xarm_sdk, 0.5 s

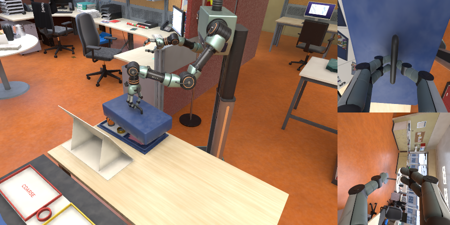R 507 -282 371, 95 -1 -31, 31 0 95, 28, tips 0 -23 146, 12 22 146, -12 23 147. L 555 336 213, -1 0 -100, -73 -69 1, 8, tips 0 13 144, 12 -12 146, -12 -12 146. Base. Camera 446 1560 966, -7 -83 -55, -100 5 4
right.set_servo_cartesian([507.0, -281.5, 371.4, 108.0, 0.1, 89.6])
right.set_gripper_position(192)
right.move_thumb(0.0, -23.3, 145.6)
right.move_index(11.5, 21.8, 146.4)
right.move_middle(-11.5, 22.6, 147.0)
left.set_servo_cartesian([554.6, 336.0, 212.6, 179.5, 0.5, -46.5])
left.set_gripper_position(52)
left.move_thumb(0.0, 12.9, 144.4)
left.move_index(11.5, -11.9, 146.1)
left.move_middle(-11.5, -12.0, 146.5)
base.move(0.0, 0.0, 0.0)

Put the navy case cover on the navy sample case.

right.set_servo_cartesian([506.5, -281.8, 371.5, 108.0, 0.1, 89.6])
right.set_gripper_position(190)
right.move_index(11.5, 22.1, 146.5)
right.move_middle(-11.5, 23.3, 146.4)
left.set_servo_cartesian([585.6, 316.3, 161.7, 180.0, 0.4, -40.1])
left.set_gripper_position(0)
left.move_thumb(0.0, -8.7, 133.7)
left.move_index(11.5, 5.3, 138.2)
left.move_middle(-11.5, 6.8, 137.9)
base.move(-0.1, 0.2, 0.0)
